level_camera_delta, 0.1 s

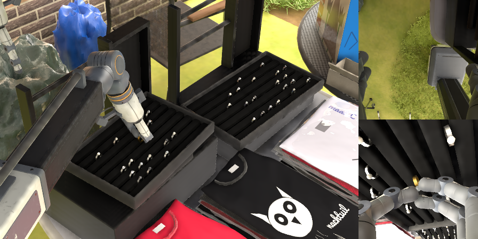R -80 952 1057, 29 95 13, -52 5 85, 0, tips 0 -9 129, 12 9 130, -12 2 129. L -415 761 1128, 0 100 0, 70 0 -71, 126, tips 0 75 145, 12 -74 147, -12 -74 147. Camera 1158, 1 65 76, 100 -1 0

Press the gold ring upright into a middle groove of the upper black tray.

R499502501500500500501t500502499i500496498m500500500 L500500500
